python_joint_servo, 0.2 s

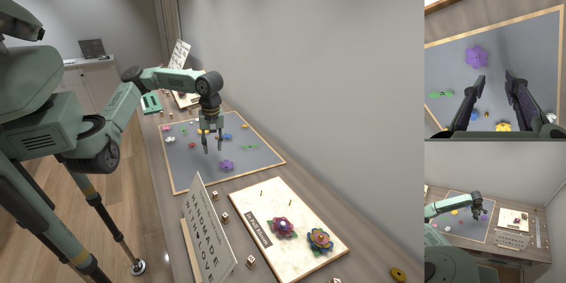R joints -64 107 73 121 67 95 48, 612 -2 949, 0 0 -100, -95 31 0, 40. Torso joints 618. Base. Camera 397 -567 1406, 29 76 -58, 92 -38 -4
arm.servo_j([-1.121, 1.864, 1.282, 2.110, 1.172, 1.651, 0.832])
arm.gripper.move(0.040)
torso.move(0.618)
base.move(0.000, 0.000, 0.000)

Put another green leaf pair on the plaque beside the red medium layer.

arm.servo_j([-1.271, 1.830, 1.263, 2.122, 1.183, 1.688, 0.915])
